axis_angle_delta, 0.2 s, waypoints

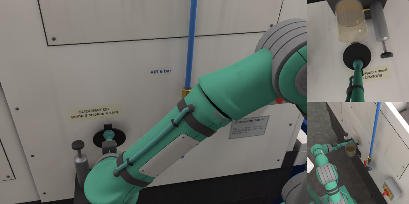R 395 435 1032, 94 0 -34, 0 100 0, 40. Camera -252 420 1562, 82 -15 -55, -18 -98 0

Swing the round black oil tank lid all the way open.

position: 3.5 0.0 0.1; rotation: 0.04 -0.91 0.42 0.3
